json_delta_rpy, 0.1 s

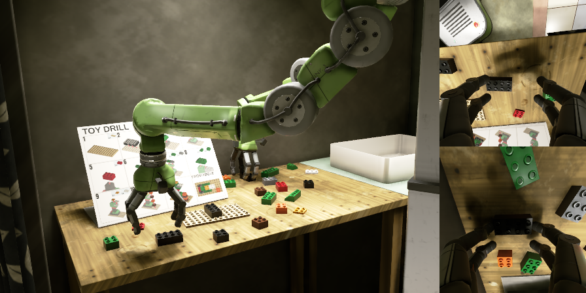R 606 -286 24, 5 11 -99, -92 40 0, 61, tips 18 -38 146, 18 39 147, -18 38 146, -18 -38 146. L 450 299 68, 11 -7 -99, 52 85 0, 80, tips 18 48 147, 18 -47 146, -18 -47 146, -18 48 146. Base. Camera -233 901 427, 61 -77 -20, -79 -62 -4

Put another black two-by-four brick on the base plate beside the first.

{"right": {"grip": 0.36, "thumb": {"thumb_x": 0.0, "thumb_y": -1.3, "thumb_z": 0.1}}, "left": {"grip": 0.64}}
